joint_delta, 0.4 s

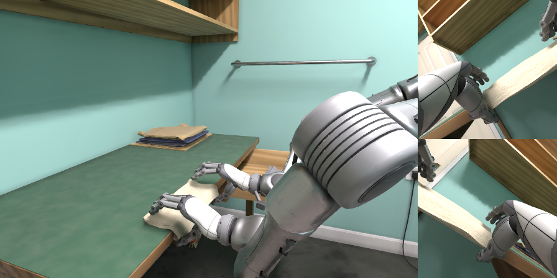R joints 71 5 -103 68 -23 -78 123, 713 199 800, 81 14 -57, 56 10 82, 82, tips 11 1 134, 25 100 136, 7 99 135, -12 101 132. L joints 63 73 -116 96 -48 -70 155, 686 414 798, 81 8 -57, -57 -6 -82, 83, tips 10 -1 134, 25 -99 135, 6 -100 135, -11 -100 131. Torso joints 609. Base. Camera 294 898 1171, 48 -84 -25, -87 -49 -1

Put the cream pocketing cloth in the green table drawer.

R497502501512497491495486t501506500i500493500m500492500r500493500 L495506501514497492495486t502493500i500508500m500508500r500508500 B500500500
